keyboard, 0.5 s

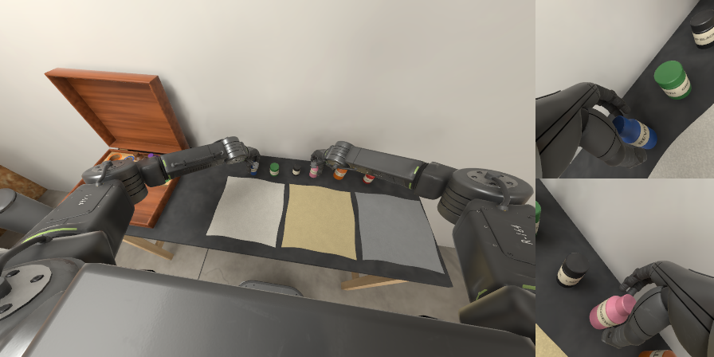R 202 585 464, 0 100 0, -12 0 99, 53, tips 13 6 105, 20 72 106, 5 72 105, -8 33 56, -18 33 50. L -63 587 475, 0 100 0, -39 0 -92, 49, tips 13 -8 105, 20 -70 105, 5 -70 105, -9 -34 55, -18 -33 50. Base. Head 8 55. Camera 1478, 0 82 57, 100 0 0

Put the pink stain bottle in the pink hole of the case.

R> f2 x1 L> f2 x1
